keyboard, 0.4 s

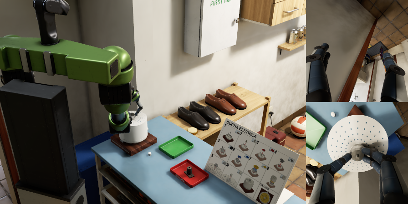R -138 1065 1761, 0 100 1, -100 0 3, 24, tips 0 -21 144, 12 19 146, -12 20 146. L -855 1017 1924, -21 88 43, -37 33 -87, 126, tips 0 75 145, 12 -74 147, -12 -74 147. Base. Camera 2129, -1 49 87, 100 2 0

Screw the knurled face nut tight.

R> q44 z5 thumb 0 -4 1 index 0 3 0 middle 0 -2 0
